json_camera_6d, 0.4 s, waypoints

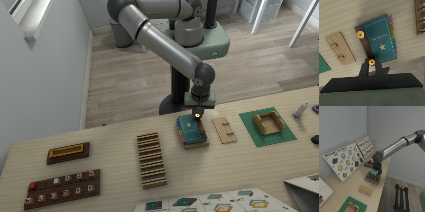R 159 37 777, 8 61 78, -99 -2 12, 17. Base. Camera 717, -8 -62 -78
{"arm": {"position": [0.159, 0.037, 0.777], "rotation": [-0.087, 0.789, -0.609, -0.993, -0.019, 0.117], "gripper": 0.017}, "base": [0.000, 0.000, 0.000]}

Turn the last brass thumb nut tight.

{"arm": {"position": [0.158, 0.038, 0.777], "rotation": [-0.831, 0.477, -0.287, -0.551, -0.629, 0.548], "gripper": 0.000}, "base": [0.000, 0.000, 0.000]}
